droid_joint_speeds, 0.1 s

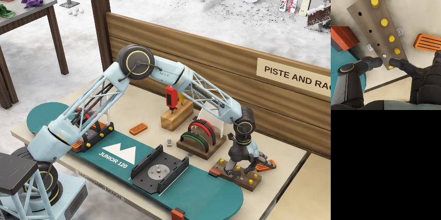R joints 33 54 -30 85 33 48 -27, 545 -609 53, 3 -3 -100, 69 -73 4, 15, tips 0 -20 158, 30 125 157, 0 18 160, -30 125 157. Torso joints 544. Base. Camera -652 -810 1239, 75 33 -58, 36 -93 -6

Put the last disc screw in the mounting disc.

[0.00, 0.00, 0.00, 0.00, 0.00, 0.00, 0.00, 0.90, 0.000, 0.000, 0.000, 0.000, 0.000, 0.000, 0.000, 0.000, 0.000, 0.000, 0.000, 0.000, 0.000, 0.000, 0.000, 0.00]
